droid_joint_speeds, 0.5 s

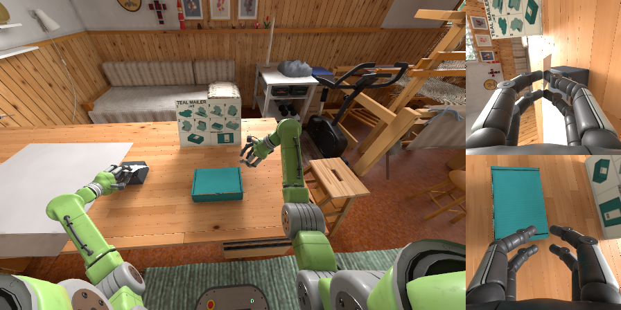R joints 5 10 60 47 84 -131 60, 620 -99 1030, 21 56 -80, 98 -12 17, 20, tips 19 -18 147, 18 18 146, -18 18 146, -18 -17 146. L joints 45 -8 52 65 77 -82 -33, 603 457 1007, 90 -17 -41, -41 8 -91, 0, tips 19 5 146, 18 -7 146, -18 -7 146, -18 6 146. Torso joints 715. Base. Head -4 45. Camera 115 -5 1570, 70 -5 -71, -7 -100 0

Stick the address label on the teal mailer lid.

[0.00, 0.00, 0.00, 0.00, 0.00, 0.00, 0.00, 0.84, 0.000, 0.000, 0.000, 0.000, 0.000, 0.000, 0.000, 0.000, 0.000, 0.000, 0.000, 0.000, -0.02, -0.02, 0.03, 0.02, -0.01, -0.04, 0.06, 1.00, 0.000, 0.000, 0.000, 0.000, 0.000, 0.000, 0.000, 0.000, 0.000, 0.000, 0.000, 0.000, 0.000, 0.000, 0.000, 0.000, 0.00, 0.00]
